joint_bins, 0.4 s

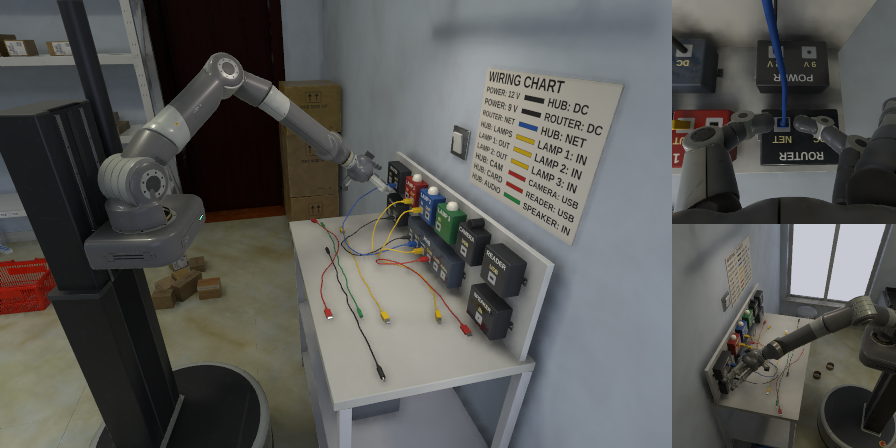R joints -62 53 -35 89 62 -3 -109, 750 426 171, 77 17 -62, -17 98 5, 23, tips 0 -24 158, 30 124 157, 0 22 160, -30 124 157. Torso joints 780. Camera 507 -860 671, 4 89 -45, 100 -4 -1

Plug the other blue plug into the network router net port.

128 128 128 128 128 128 128 25 128 132 128 128 128 128 128 125 128 128 128 128 128
